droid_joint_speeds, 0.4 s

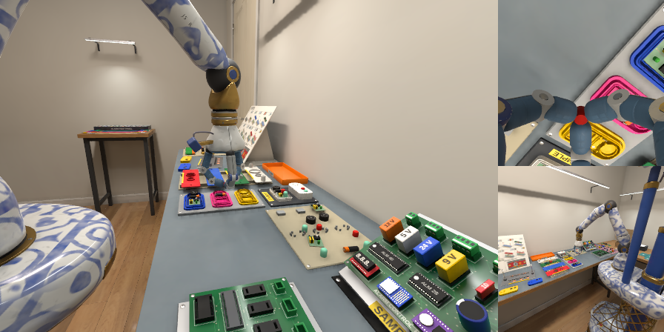R joints -21 23 3 112 -2 45 -73, 450 167 74, 1 0 -100, -14 99 0, 8, tips 0 -13 132, 11 6 133, -10 6 132. Torso joints 520. Base. Camera 378 -347 265, 23 94 -26, 97 -24 2

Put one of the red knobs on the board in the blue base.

[-0.29, -0.09, 0.20, 0.28, -0.08, -0.18, 0.10, 1.00, 0.000, 0.000, 0.000, 0.000, 0.000, 0.000, 0.000, 0.000, 0.000, 0.000, 0.000, 0.000, 0.000]
